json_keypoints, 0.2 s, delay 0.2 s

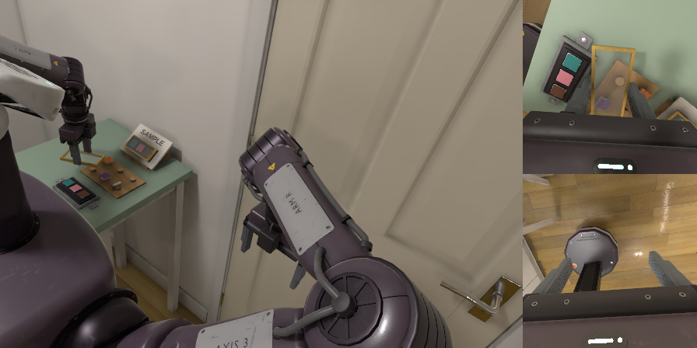R 390 -209 1097, 0 0 -100, 0 -100 0, 110. L 420 491 941, 0 0 -100, 86 51 0, 51. Base. Camera -35 -396 1663, 68 40 -61, 60 -78 17
{"right": {"points": [390.7, -209.2, 1217.3, 390.4, -144.4, 1097.2, 390.4, -274.4, 1097.4]}, "left": {"points": [419.3, 491.4, 1060.8, 450.2, 509.2, 940.9, 389.0, 473.3, 940.8]}, "base": [0.0, 0.0, 0.000]}

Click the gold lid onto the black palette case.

{"right": {"points": [390.1, -209.7, 1217.2, 390.0, -144.8, 1097.2, 389.9, -274.8, 1097.2]}, "left": {"points": [361.3, 440.2, 1031.8, 389.1, 442.8, 911.8, 333.0, 437.1, 911.9]}}
